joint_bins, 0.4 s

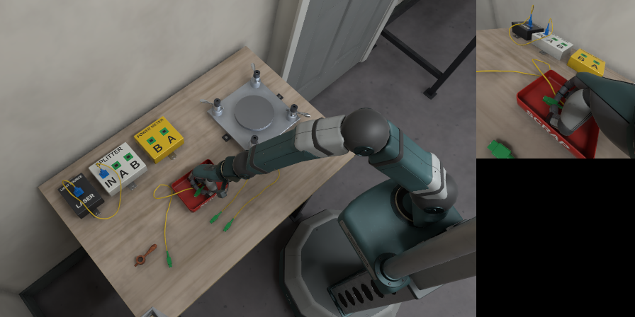R joints -54 43 103 -3 36, 400 516 6, -23 29 -93, 90 43 -9, 0, tips 18 36 106, 20 57 108, 6 45 62. Torso joints 570. Base. Camera -10 668 1199, 35 -24 -91, -45 -89 6

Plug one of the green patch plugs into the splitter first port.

127 127 131 126 128 0 128 128 128 128 128 128 128 128 128 128 128 128 128
